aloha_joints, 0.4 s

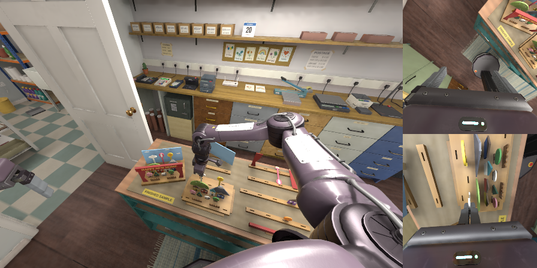R joints 80 35 -105 83 -68 -5 87, 497 -177 123, 0 1 -100, -77 64 0, 3. L joints -15 135 21 113 -70 39 134, 418 344 431, 0 0 -100, -1 -100 0, 110. Torso joints 895. Base. Head -22 42. Camera 119 -18 777, 69 -29 -66, -38 -93 1
[-0.270, 2.362, 0.362, 1.966, -1.217, 0.676, 2.344, 1.00, 1.401, 0.614, -1.840, 1.448, -1.180, -0.082, 1.523, 0.02, 0.895, 0.000, 0.000, 0.000, -0.388, 0.735]

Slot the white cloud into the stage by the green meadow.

[-0.272, 2.365, 0.363, 1.963, -1.217, 0.679, 2.343, 1.00, 1.395, 0.610, -1.843, 1.435, -1.176, -0.076, 1.515, 0.16, 0.895, 0.000, 0.000, 0.000, -0.387, 0.735]
